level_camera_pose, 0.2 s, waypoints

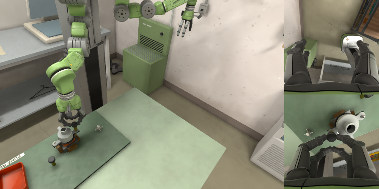R -261 623 513, 0 100 0, -93 0 -36, 20, tips 19 -18 146, 18 18 146, -18 7 142, -18 -5 142. L 345 458 1258, 0 100 0, -52 0 -86, 126, tips 18 74 147, 18 -74 147, -18 -74 147, -18 74 147. Base. Camera 745, 5 65 75, 100 -8 0
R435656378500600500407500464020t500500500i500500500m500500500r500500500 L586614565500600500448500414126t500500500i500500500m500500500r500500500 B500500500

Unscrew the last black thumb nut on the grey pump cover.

R435656378499600500406500466019t500499500i500501500m500501500r500499500
